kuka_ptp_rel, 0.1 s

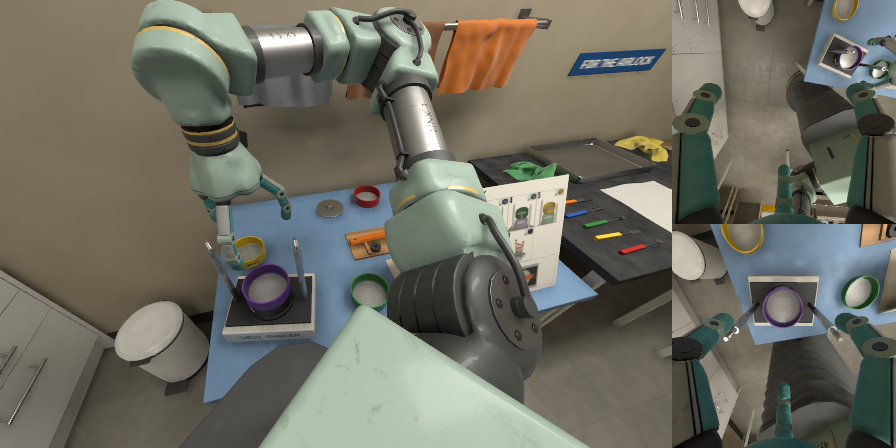R joints 124 49 -99 125 -99 111 29, 366 -214 1098, 0 0 -100, -99 -16 0, 124, tips 0 -70 147, 61 35 147, -60 35 147. L joints 146 -3 -133 33 -99 163 -133, 477 69 1380, 0 0 -100, 0 -100 0, 142, tips 0 82 147, 71 -41 147, -71 -41 147. Torso joints 351. Base. Head -54 44. Camera 74 -68 1390, 42 -58 -70, -81 -59 0

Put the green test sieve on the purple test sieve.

R: PTP_REL {A1 0.08, A2 0.04, A3 0.12, A4 0.23, A5 0.07, A6 0.02, A7 0.20}
R: GRIP(123.5)
L: PTP_REL {A1 0.20, A2 0.29, A3 0.60, A4 0.58, A5 0.11, A6 -0.51, A7 0.87}
SET_base({forward -2.0, left 1.9, turn_left -0.90})
